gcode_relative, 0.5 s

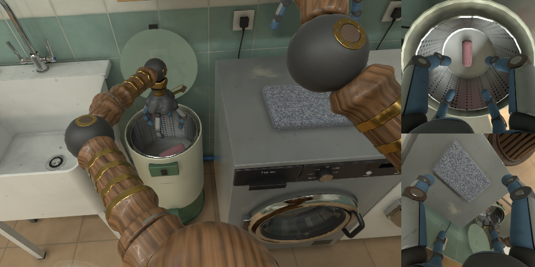R 719 -96 728, 0 0 -100, 0 100 0, 195, tips 0 -110 179, 109 0 179, 0 109 179, -109 0 179. L 839 379 241, -1 0 -100, -23 -97 0, 112, tips 0 66 179, 66 0 179, 0 -66 179, -66 0 179. Camera 36 249 1073, 66 -2 -75, -6 -100 -3

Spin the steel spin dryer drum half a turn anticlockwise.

T1 G91 G1 X0.0 Y-0.1 Z0.0
T2 G91 G1 X0.8 Y0.0 Z-97.6 A-0.1 B0.2 C-1.7 S111.8
